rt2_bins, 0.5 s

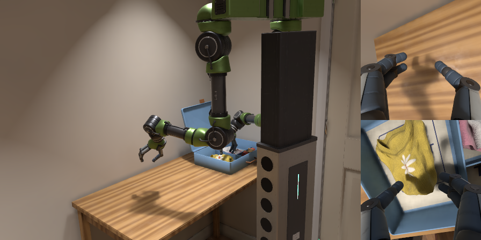R 511 -218 90, 19 8 -98, -2 -100 -8, 66, tips 0 -42 146, 12 41 146, -12 41 146. L 479 357 196, 52 23 -82, -11 -94 -34, 52, tips 0 35 145, 12 -34 146, -12 -34 146. Base. Camera -940 1065 782, 81 -53 -24, -56 -83 -5

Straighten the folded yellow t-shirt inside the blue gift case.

0 128 126 131 134 130 108 140 128 132 128 128 126 128 128 126 128 139 100 129 169 117 69 148 128 128 128 128 128 128 128 128 128 128 128 128
